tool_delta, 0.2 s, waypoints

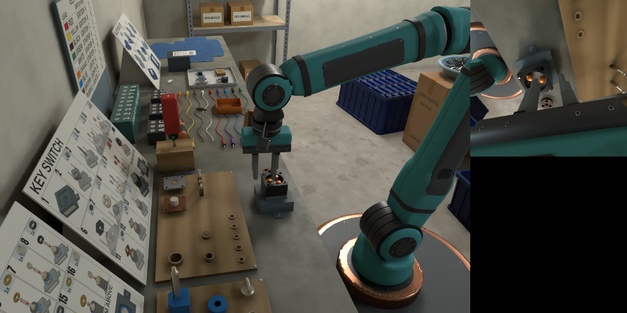R 68 508 717, 0 100 1, -100 0 -6, 34. Camera 596, -1 54 84, 100 1 0

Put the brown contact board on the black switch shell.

R500521488498496490496
